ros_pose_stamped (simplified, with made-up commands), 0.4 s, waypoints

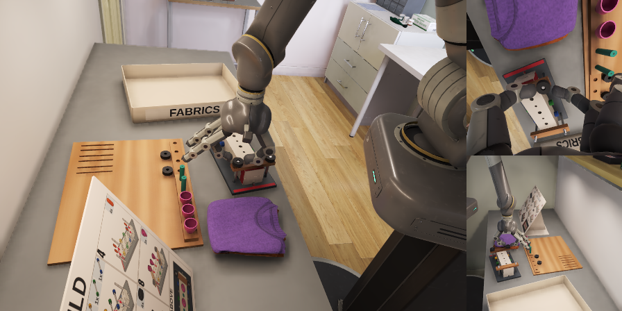R 430 -36 85, 0 0 -100, 99 17 0, 26, tips 0 -26 158, 30 123 159, 0 24 160, -30 123 159. Camera 367 574 588, 10 -77 -62, -96 -23 14
pose: {position: {x: 0.4300, y: -0.0362, z: 0.0852}, orientation: {x: 0.644, y: 0.765, z: 0.001, w: 0.001}}
gripper: {position: 0.0264}
thumb: {thumb_x: 0.0000, thumb_y: -0.0261, thumb_z: 0.1578}
index: {index_x: 0.0303, index_y: 0.1228, index_z: 0.1585}
middle: {middle_x: 0.0000, middle_y: 0.0236, middle_z: 0.1600}
ring: {ring_x: -0.0303, ring_y: 0.1229, ring_z: 0.1586}

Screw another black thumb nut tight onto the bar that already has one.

pose: {position: {x: 0.4292, y: -0.0354, z: 0.0852}, orientation: {x: 0.282, y: 0.959, z: 0.001, w: 0.001}}
gripper: {position: 0.0263}
thumb: {thumb_x: 0.0000, thumb_y: -0.0258, thumb_z: 0.1579}
index: {index_x: 0.0303, index_y: 0.1240, index_z: 0.1576}
middle: {middle_x: 0.0000, middle_y: 0.0237, middle_z: 0.1599}
ring: {ring_x: -0.0303, ring_y: 0.1236, ring_z: 0.1578}
